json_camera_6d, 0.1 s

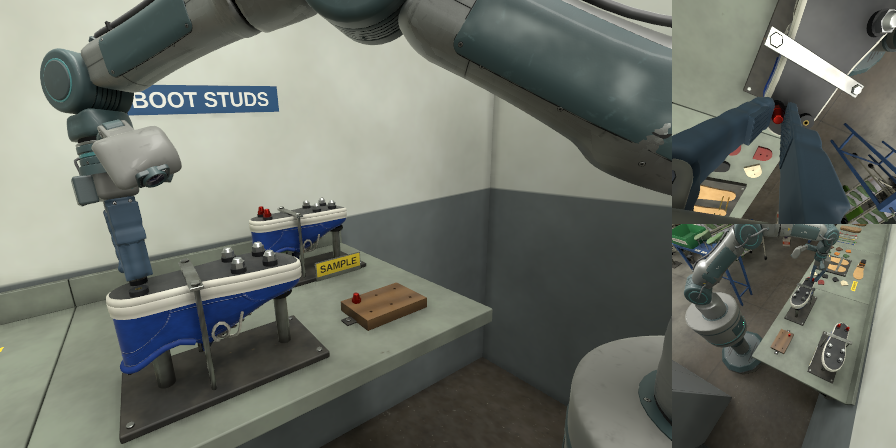R -278 64 478, 16 98 15, 65 1 -76, 13. Camera 353, -7 -97 -25
{"arm": {"position": [-0.278, 0.064, 0.478], "rotation": [0.747, -0.220, 0.628, 0.645, 0.008, -0.764], "gripper": 0.013}}

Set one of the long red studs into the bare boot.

{"arm": {"position": [-0.282, 0.066, 0.477], "rotation": [0.984, -0.106, 0.144, 0.154, 0.095, -0.983], "gripper": 0.010}}
